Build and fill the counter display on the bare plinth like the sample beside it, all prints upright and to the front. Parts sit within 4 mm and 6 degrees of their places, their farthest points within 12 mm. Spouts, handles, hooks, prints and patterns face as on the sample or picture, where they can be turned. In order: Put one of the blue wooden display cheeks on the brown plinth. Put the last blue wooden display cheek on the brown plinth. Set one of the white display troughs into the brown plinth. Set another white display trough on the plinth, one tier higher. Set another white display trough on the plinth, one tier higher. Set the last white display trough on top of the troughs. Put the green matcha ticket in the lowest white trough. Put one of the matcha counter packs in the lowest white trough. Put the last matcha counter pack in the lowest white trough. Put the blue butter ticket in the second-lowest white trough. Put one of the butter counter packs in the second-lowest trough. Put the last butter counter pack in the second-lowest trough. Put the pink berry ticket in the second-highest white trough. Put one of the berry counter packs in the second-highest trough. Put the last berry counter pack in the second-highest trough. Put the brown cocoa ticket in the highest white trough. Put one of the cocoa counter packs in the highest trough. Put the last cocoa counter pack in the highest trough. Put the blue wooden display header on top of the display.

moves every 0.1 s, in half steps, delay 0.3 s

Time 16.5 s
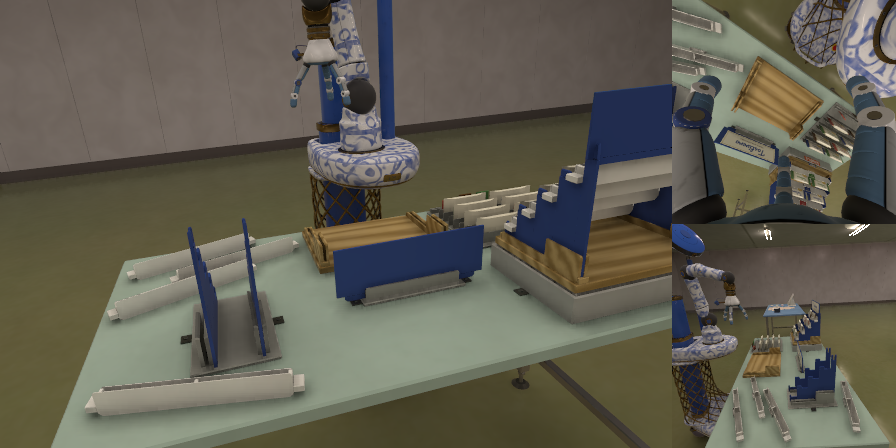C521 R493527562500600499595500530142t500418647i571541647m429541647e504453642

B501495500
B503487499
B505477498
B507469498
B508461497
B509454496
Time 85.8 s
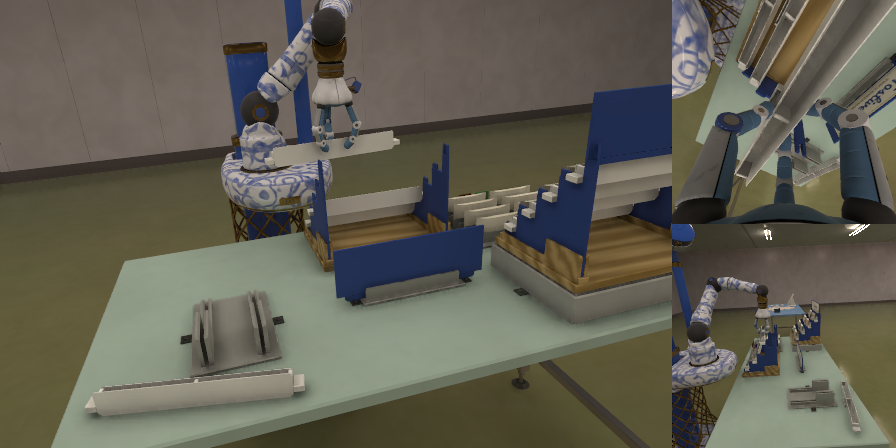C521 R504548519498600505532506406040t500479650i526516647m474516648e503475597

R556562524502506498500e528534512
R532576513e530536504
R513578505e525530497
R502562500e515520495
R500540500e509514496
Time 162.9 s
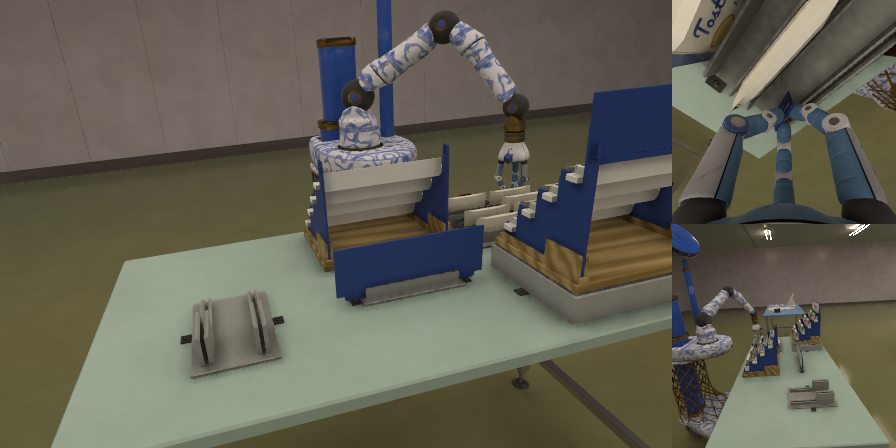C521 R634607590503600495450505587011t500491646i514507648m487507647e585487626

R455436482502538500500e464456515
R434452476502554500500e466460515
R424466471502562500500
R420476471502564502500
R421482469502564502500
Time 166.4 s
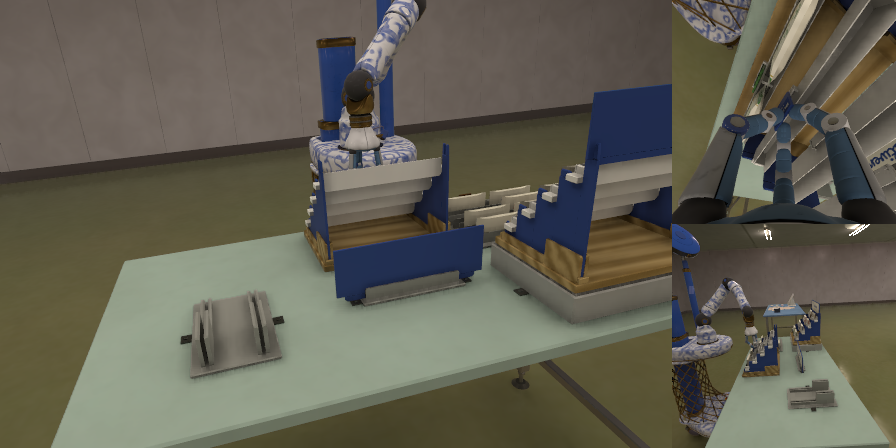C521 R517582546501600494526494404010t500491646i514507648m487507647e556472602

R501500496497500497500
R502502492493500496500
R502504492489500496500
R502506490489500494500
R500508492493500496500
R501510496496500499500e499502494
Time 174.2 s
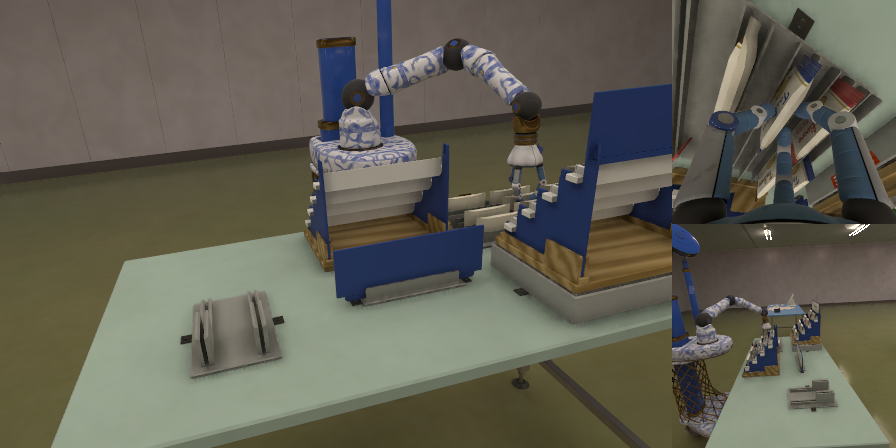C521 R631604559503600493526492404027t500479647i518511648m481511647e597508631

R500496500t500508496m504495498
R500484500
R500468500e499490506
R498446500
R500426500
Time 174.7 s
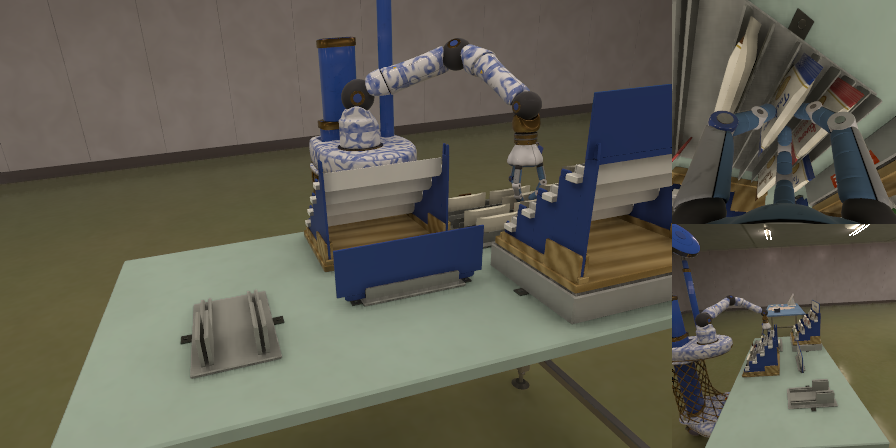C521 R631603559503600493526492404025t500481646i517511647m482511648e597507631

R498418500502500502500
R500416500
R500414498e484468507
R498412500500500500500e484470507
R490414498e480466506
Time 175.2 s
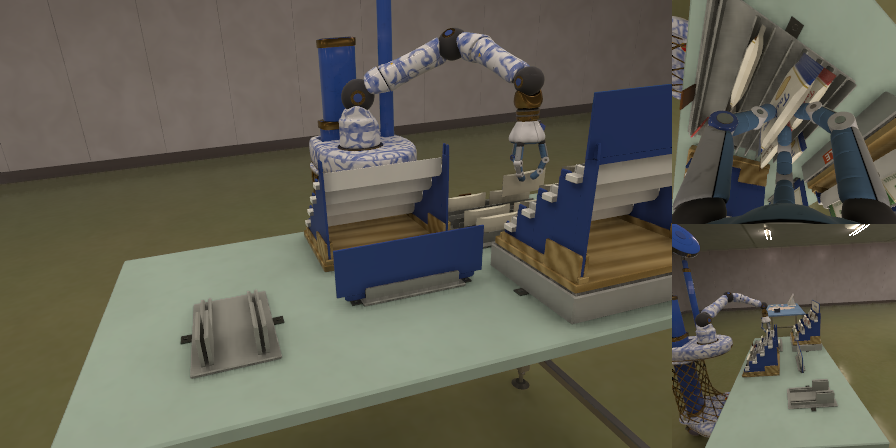C521 R631583559502600493526493404025t500481646i517511647m482511648e594498633

R478416495e479462504
R459424493e474458505
R439436489500500500500
R419458485
R405478484
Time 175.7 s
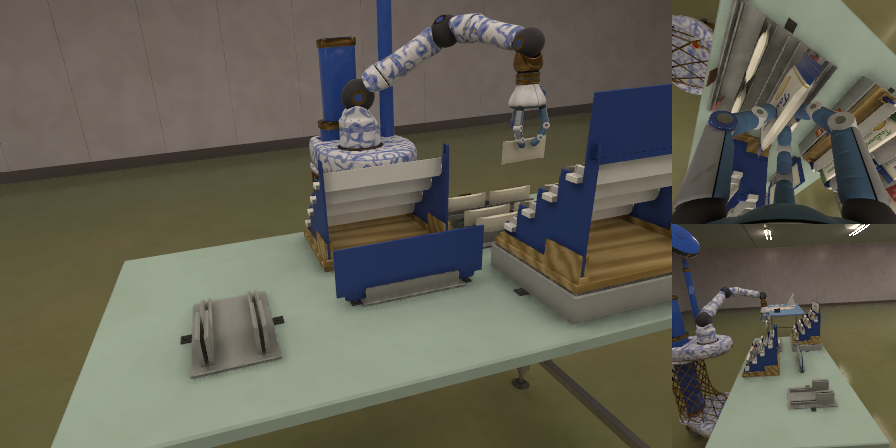C521 R626560558502600493526492404025t500481646i517511647m482511648e588488635

R399496482498500502500e472466506
R397504482e475472503
R396508482498500502500e472474496
R396508480e472474490
R396508482e470476485
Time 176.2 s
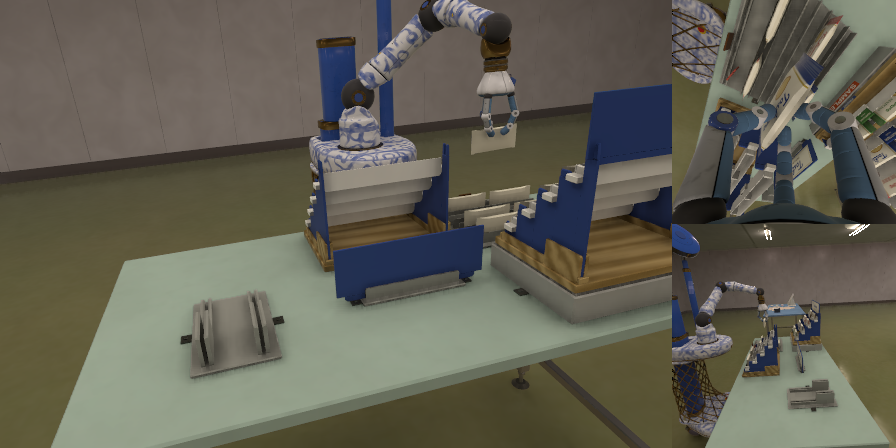C521 R600555554503600491526491404025t500481646i517511647m482511648e579477636

R397508482498500502500e471478484
R396508482e470480479
R396508482e469480475
R396508482498502500500e469482471
R397508482e468486469
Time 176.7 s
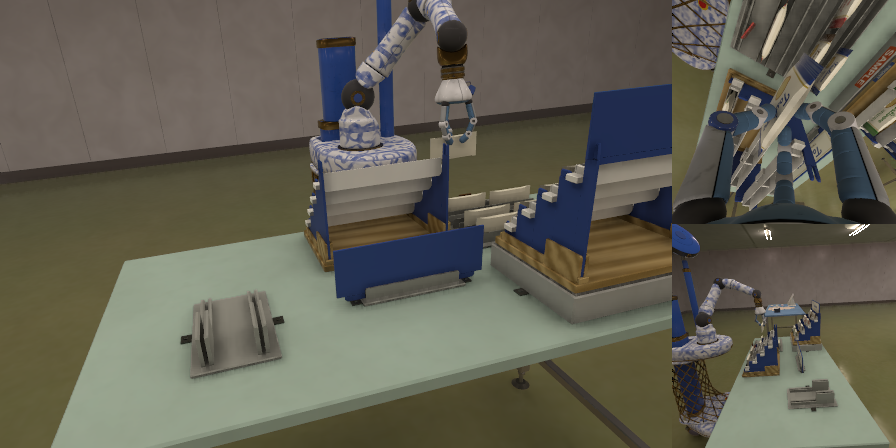C521 R572557548503599490527489404025t500481646i517511647m482511648e570470632

R399508482e469488465
R398508480498500502500e467490462
R398506480e466492460
R397506482e467496456
R397508482498500500500e467500454
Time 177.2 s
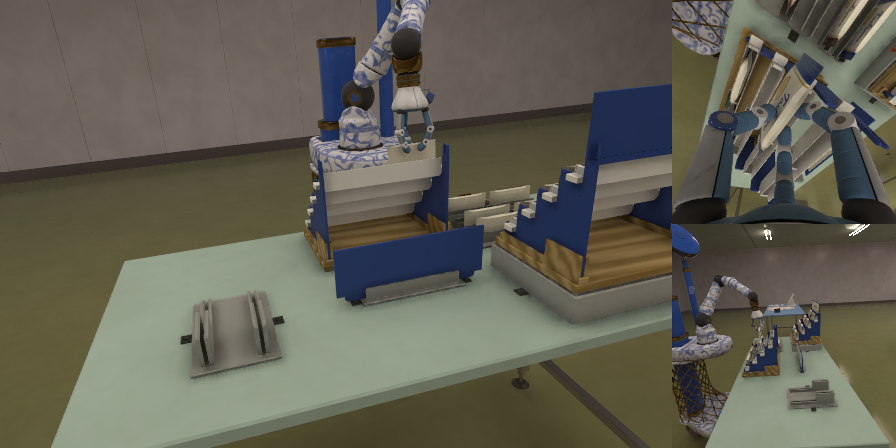C521 R543560543504599488526488404025t500481646i517511647m482511648e560465622

R396508480
R398508480498500502500
R401512483
R419530487
R441548489498500500500e480524449
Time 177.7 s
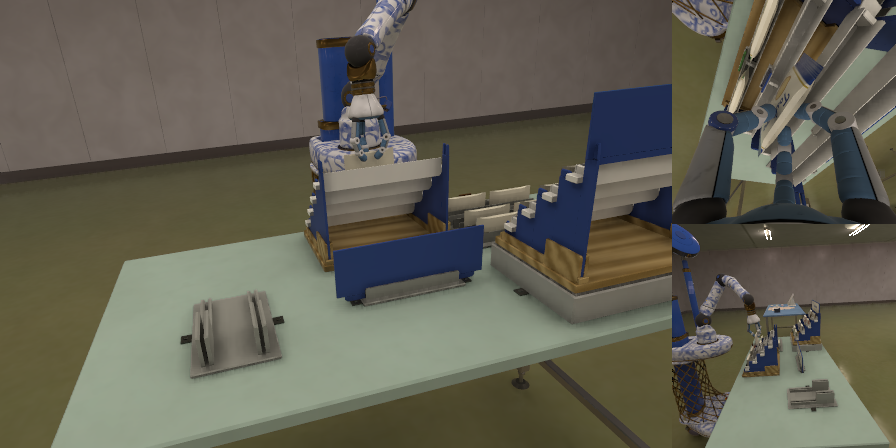C521 R514562537504599487526486404025t500481646i517511647m482511648e550465609

R469546493
R490536498
R500520500
hold
hold
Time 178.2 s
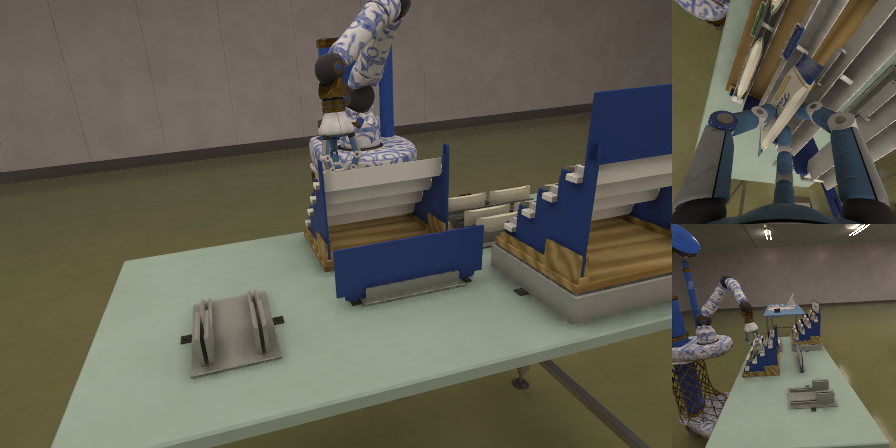C521 R501572535504599486526486405025t500481646i517511647m482511648e544470597

hold
R501500496501502504500
R500502492505502507500
R499508494
R498516498502500502500
R500520500
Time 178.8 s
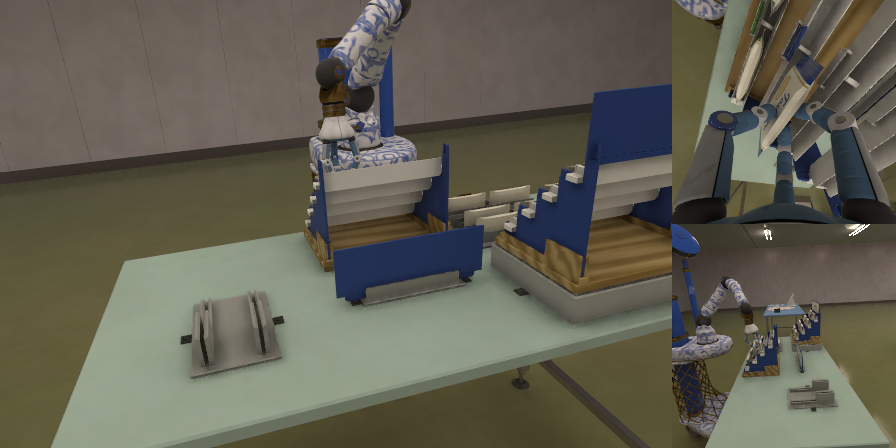C521 R501573534502599487526487404025t500481646i517511647m482511648e546472596

R502522500
R500524500
R500524500
R500522500
R500516500
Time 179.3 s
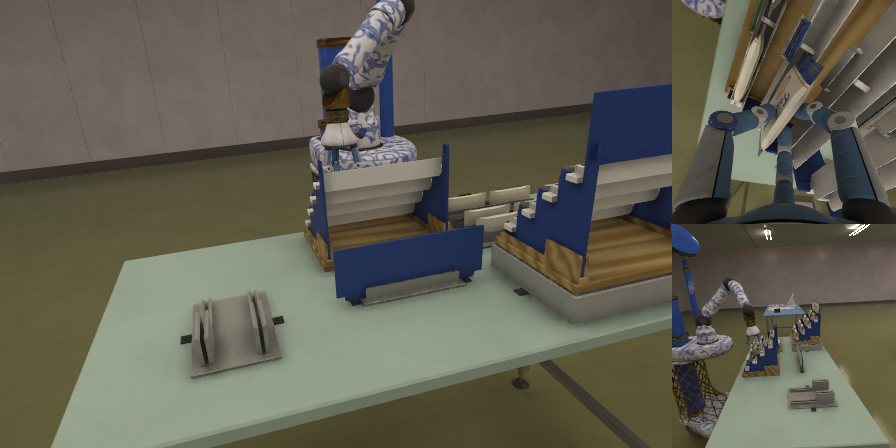C521 R501578533500599488526488404025t500481646i517511647m482511648e546474593

R500508502
hold
hold
hold
Rt500497499i503502500m497502500
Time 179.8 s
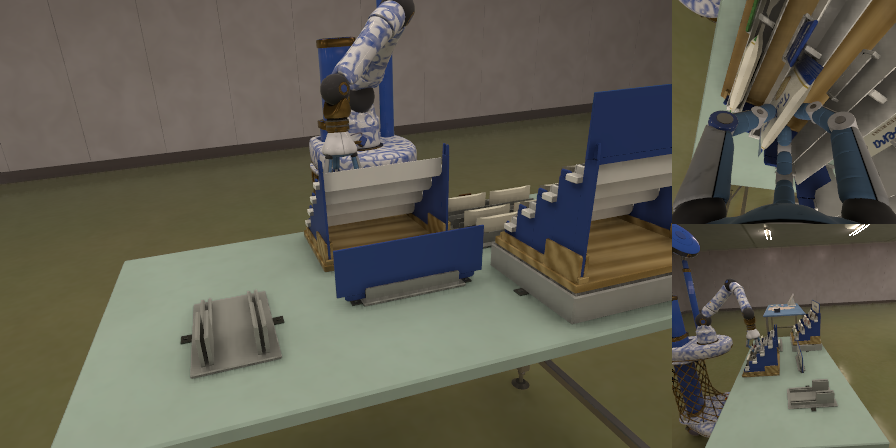C521 R501583534500599488526488404025t500481646i517511647m482511648e546475592

hold
Rt500496499
Rt500496499i503501499m497502500
Rt500494501i503501500m498501500
Rm498500499
Rt500497502
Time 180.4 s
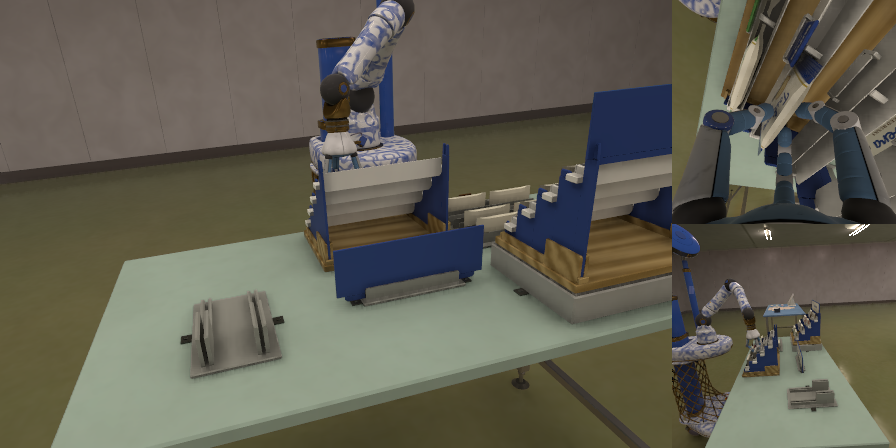C521 R501582534500599488526488404031t500478645i520513647m480513648e546475592

hold
hold
R500484500t500499500i503501500m497502500
R500464500
R502442500e507482526
R502424498e507478532
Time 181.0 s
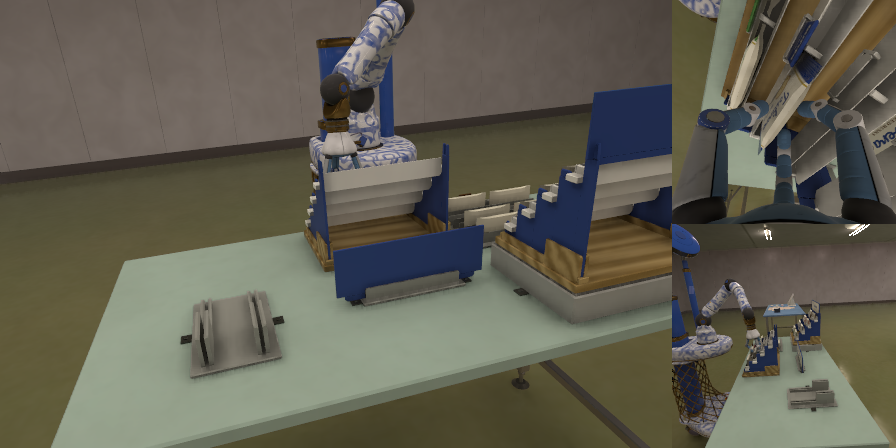C521 R501582534500599488526488404038t500472647i522513647m477513647e546475592

R513414497e506474538
R523412497e507474542
R544418493e514480542
R565428492e522488540
R584448489502500498500
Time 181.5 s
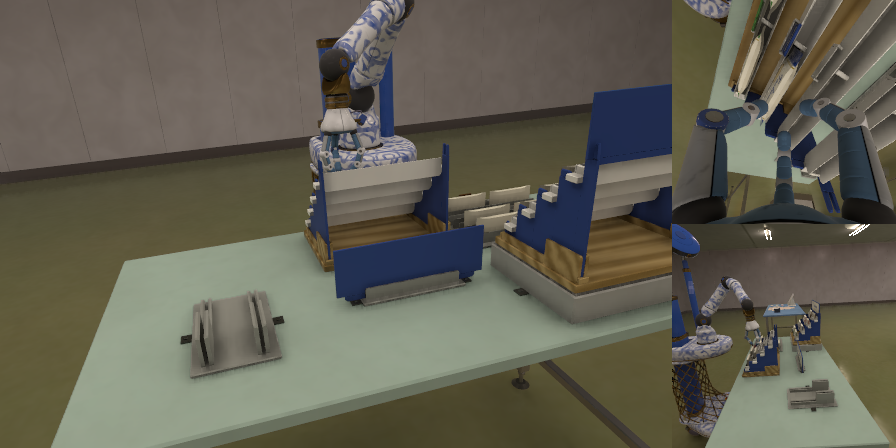C521 R503563533500599488526488404043t500471647i525514647m475515647e548468602

R599464487
R605478486502498500500
R609486487502498500500e542516513
R610490485502500498500e541522507
R608490484e536522504
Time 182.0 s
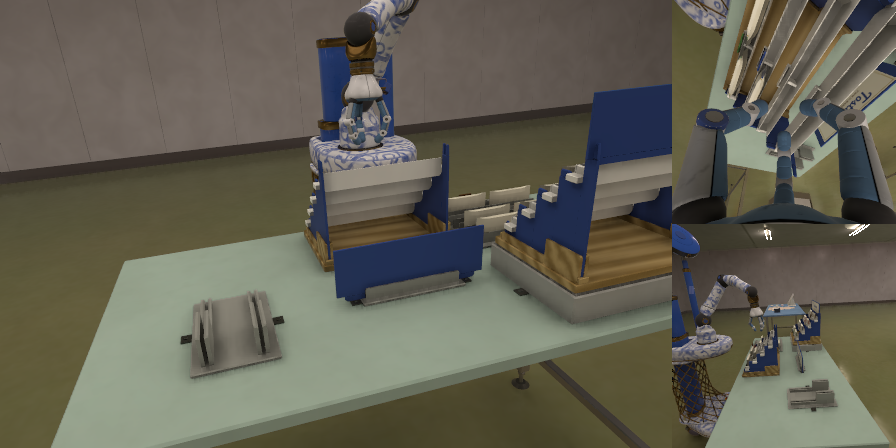C521 R524548531500599489526489404043t500471647i525514647m475515647e555467611

R607488486502500498500e535522501
R607488486e533522497
R608490484e530524494
R607490486501500496500e529530490
R609490487503500497500
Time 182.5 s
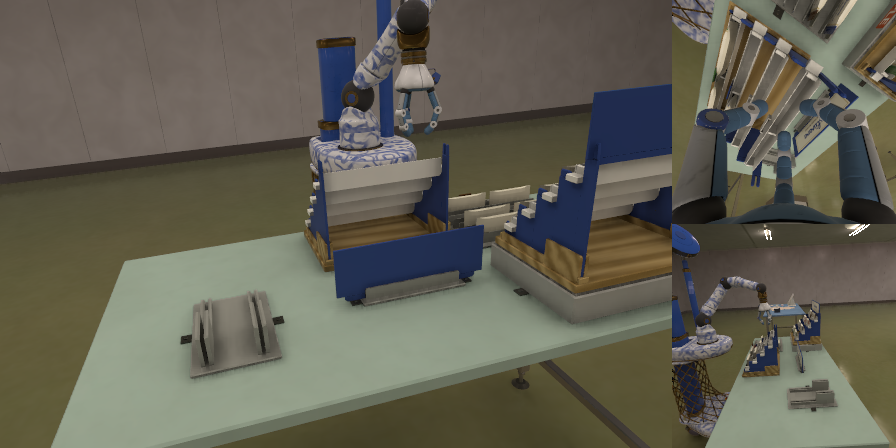C521 R554545527500600491526491404043t500471647i525514647m475515647e566473613

R608490484
R606498484500498498500
R601510487500498498500
R582538489
R559564490500500498500e527546481
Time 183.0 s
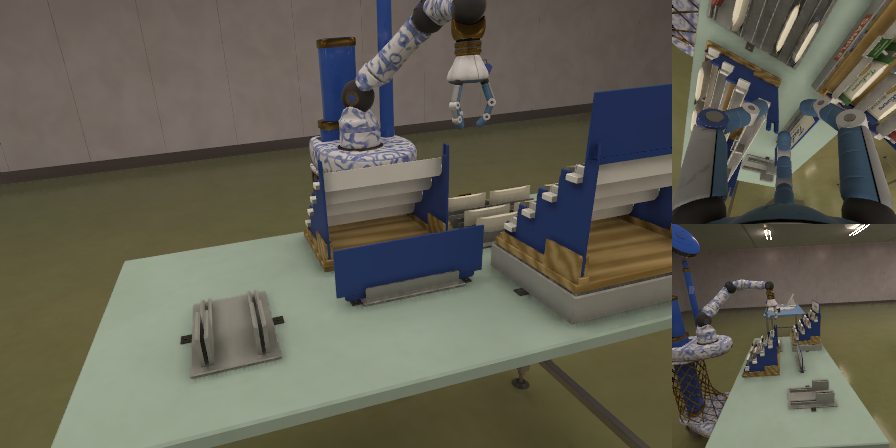C521 R584542523501600493526493404043t500471647i525514647m475515647e574483608

R534582493e526540491
R513588497e523530499
R502588498e520526502
R500588500e518528500
R498590500e517530497
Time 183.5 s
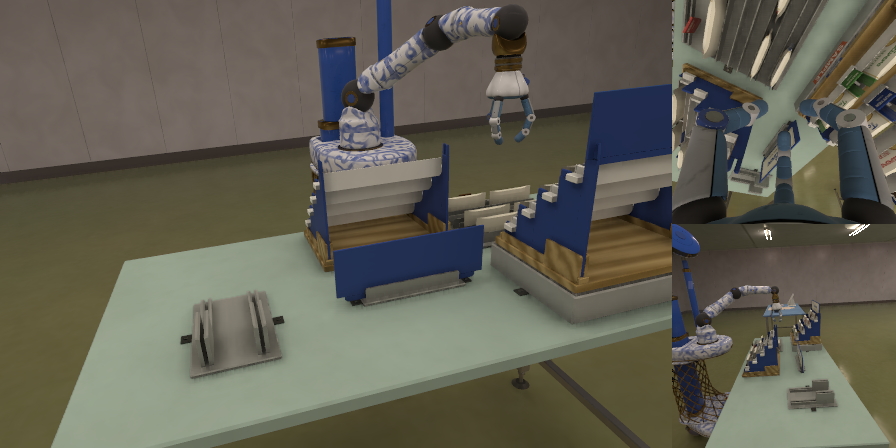C521 R602557521501600494527494404043t500471647i525514647m475515647e580494604

R498588502e515532495
R498586502e514534493
R500582500e512534492
R500564500e510528492
R500542500e507520495
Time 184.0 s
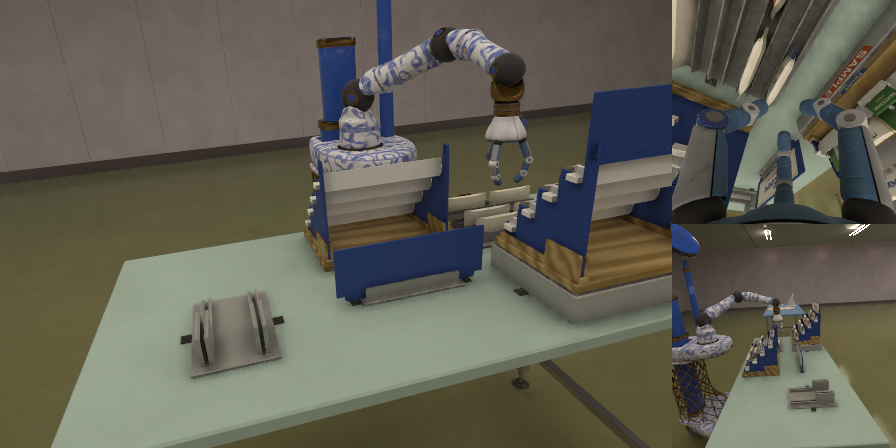C521 R602582521501600494527494404043t500471647i525514647m475515647e585503603

R500520502
R500506500
hold
hold
R500508500
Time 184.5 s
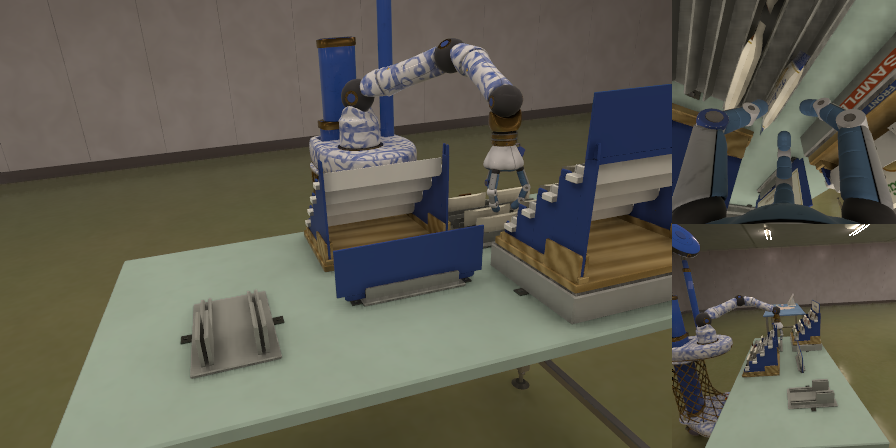C521 R602595521502600494527493404043t500471647i525514647m475515647e586508602

R500518500
R500528500
R502534500498502498500
R502530500
R500522500500500500500
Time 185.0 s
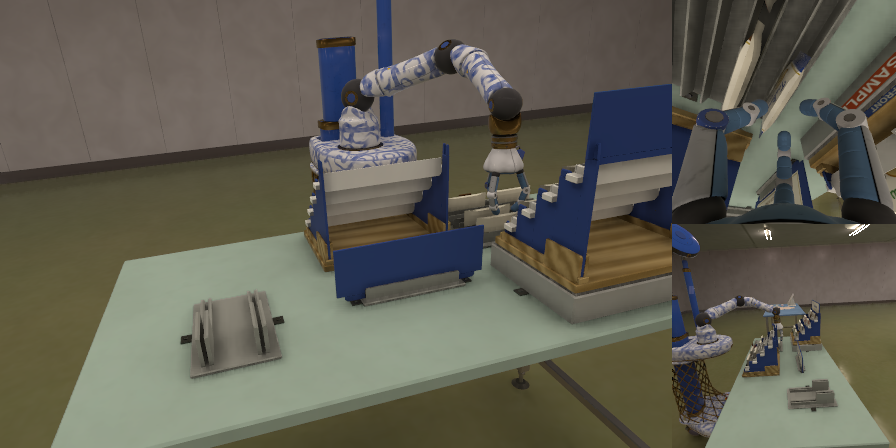C521 R602598521502600494527493404043t500471647i525514647m475515647e587510601

R498510500
hold
hold
hold
R500500500t500504501i497499501m503498501
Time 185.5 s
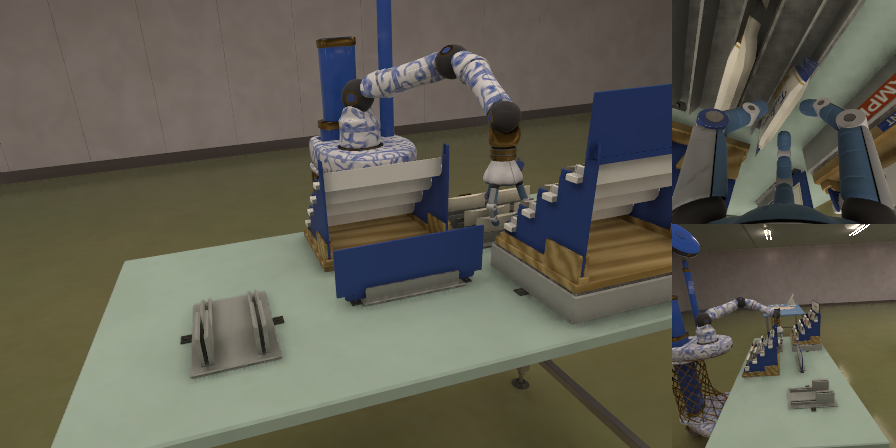C521 R602604521502600493526493404043t500471647i525514647m475515647e587512600

hold
Rt500504501
Rt500506499i497498500m503498500
Rt500506499i496497500m504498500
Rt500505499m504497499
Ri496497500m504497500
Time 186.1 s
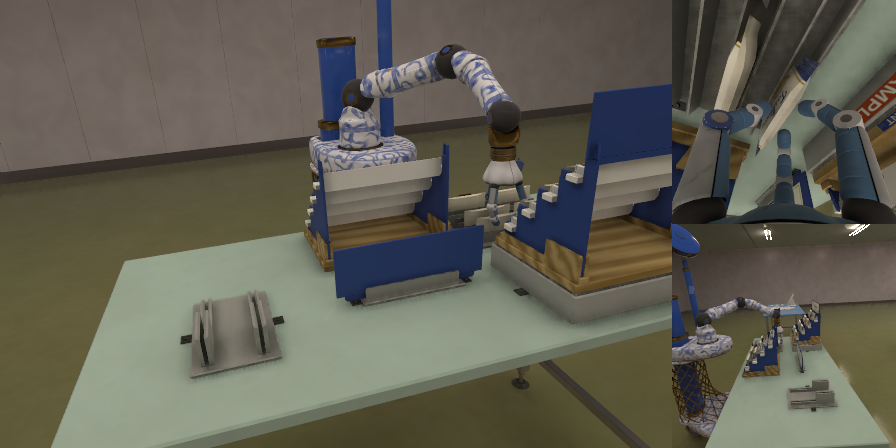C521 R602604521502600493526493404036t500475648i523514648m477513648e587512600

Rt500503500i495497499m504497499
Rt500505499i494496498m504497499
Rt500506499i494496497m505496498
Rt500507498i494496497m506496498
Rt500508497i494495497
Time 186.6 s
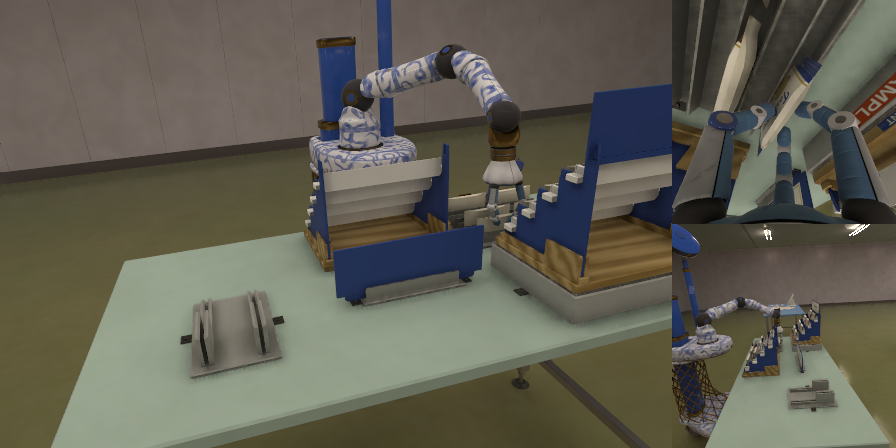C521 R602604521502600493526493404027t500479647i519511648m481511648e587512600

R500498500t500509496m506495497
R500484500t500508496i495494497
R500466500
R500444500
R500426500e495468513
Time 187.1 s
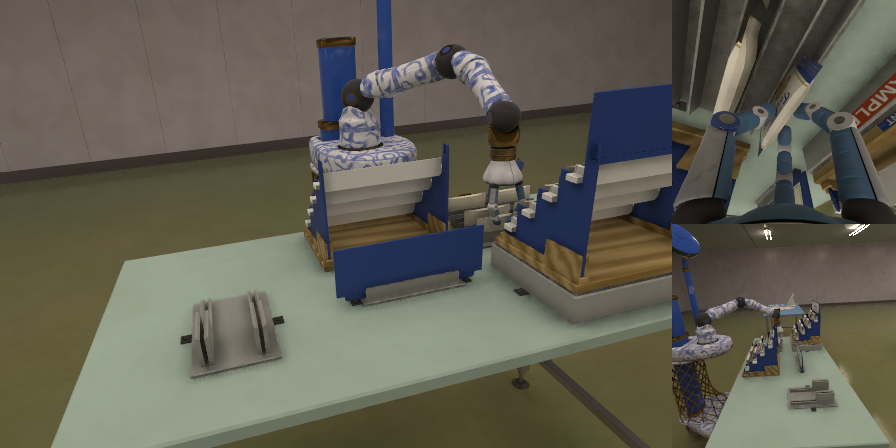C521 R602603521502600493526493404024t500481647i517511647m482511648e587511600

R500416500e493466513
R500412500e490466510
R498412500
R500412500
R500410500
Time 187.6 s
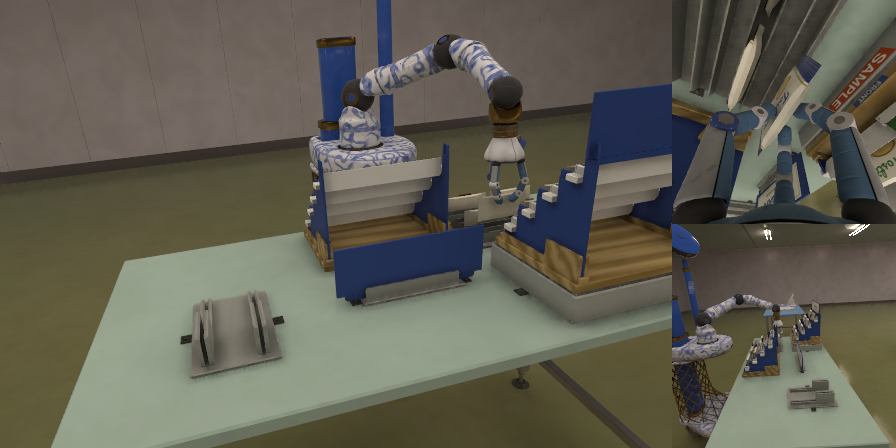C521 R602585521502600493526492404024t500480647i517510647m483511647e585502603

R500410500
R500412500
R500412498e483482494
R498412500e483484492
R496414501e479480491
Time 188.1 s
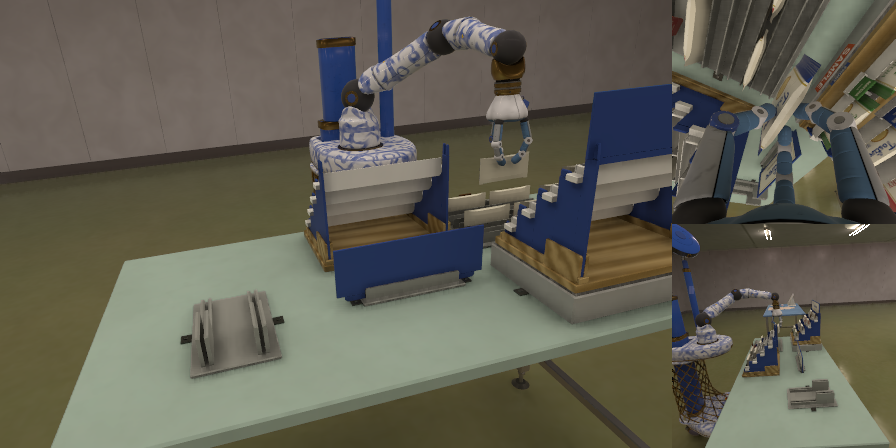C521 R602560521502600493526493404024t500480647i517510647m483511647e579492604

R480416506e476472499
R465424513e477466511
R438452521498500500500
R416484529
R407514535
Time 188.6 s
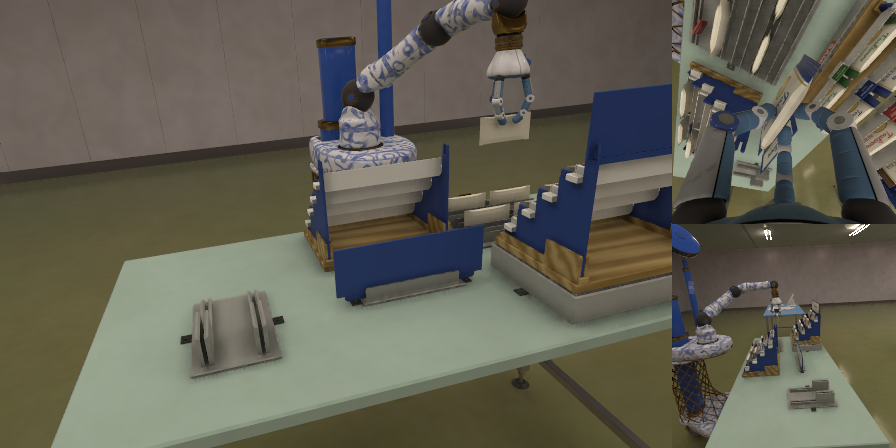C521 R599537522502600493526492404024t500480647i517510647m483511647e574485604

R407536535
R407544533498500502500e484466544
R407546533e484472537
R407546535498500502500e477472530
R405546533e473474523
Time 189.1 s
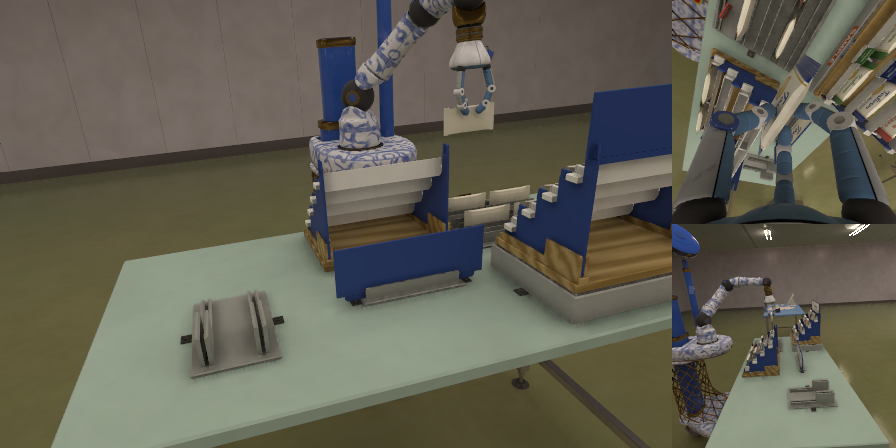C521 R576537530503600491526491404024t500480647i517510647m483511647e568473618

R405546533498500502500e472476515
R409548534e472480508
R420554530e476486499
R431564524500500502500e485494486
R453574517e495504476
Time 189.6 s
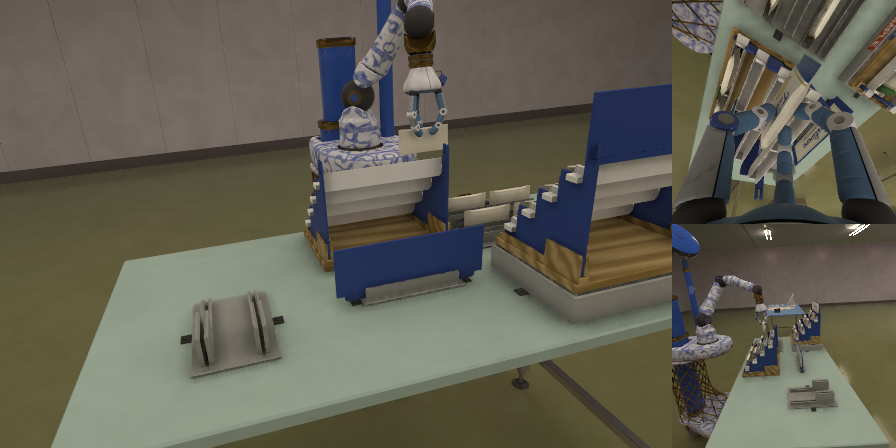C521 R550550539503599488526488404024t500480647i517510647m483511647e561465623

R471574510e502514470
R487560505500500500500e508516473
R496542501
R500520500
hold
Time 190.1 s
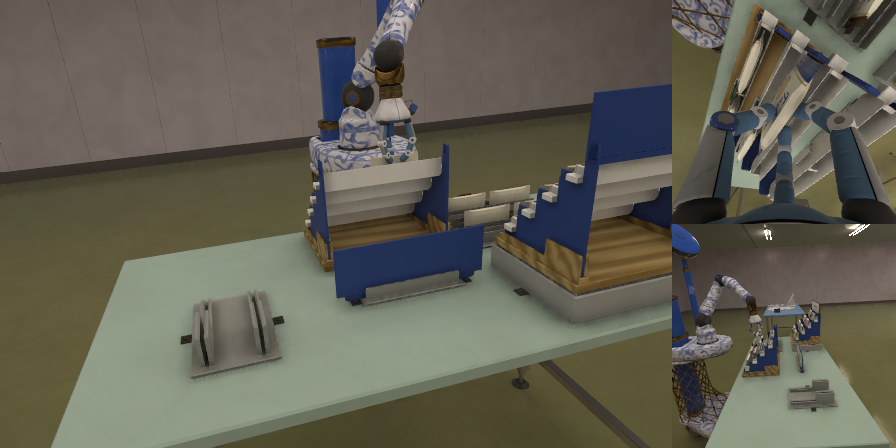C521 R536569544503599488526488404024t500480647i517510647m483511647e559467617

hold
R500500500
hold
R500500498504502501500
R501500496508502502500
R501506494508502502500
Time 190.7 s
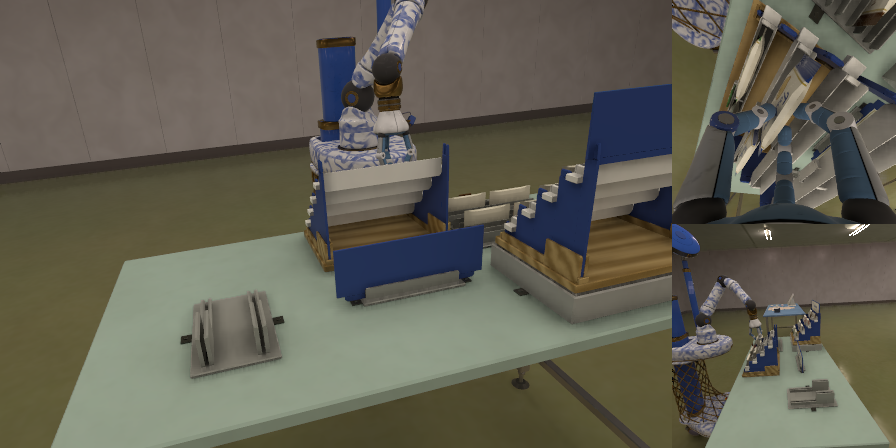C521 R536573544503599488526488404024t500480647i517510647m483511647e559468615

R501512496506502501500
R500518498
R500522500
R500526500
R500526500
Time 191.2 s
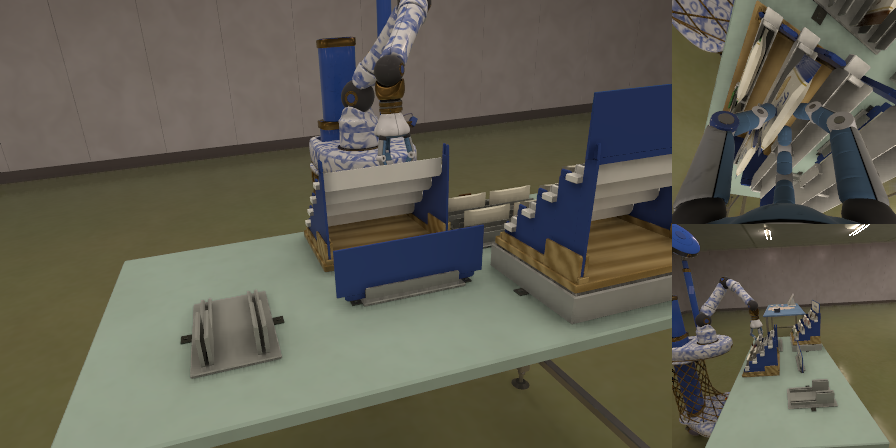C521 R536575543502600494525493403024t500480647i517510647m483511647e562471611

R500522500
R498516500
R500510500
hold
hold
